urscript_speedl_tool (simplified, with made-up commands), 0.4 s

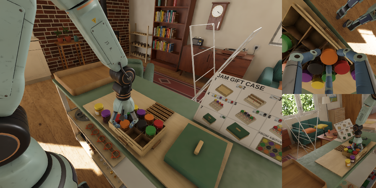R -61 446 428, 0 100 0, -88 1 47, 51, tips 0 -34 146, 28 17 146, -29 17 146. Base. Camera 533, 2 55 84, 100 -4 0

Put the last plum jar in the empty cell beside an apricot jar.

speedl(in_tool([-0.026, 0.178, -0.046, -0.01, 0.00, -0.34]), a=5)
rq_move(125)
set_thumb([0.000, -0.011, 0.000])
set_index([0.010, 0.007, 0.001])
set_middle([-0.007, 0.004, 0.000])
set_base([0.000, 0.000, 0.000])
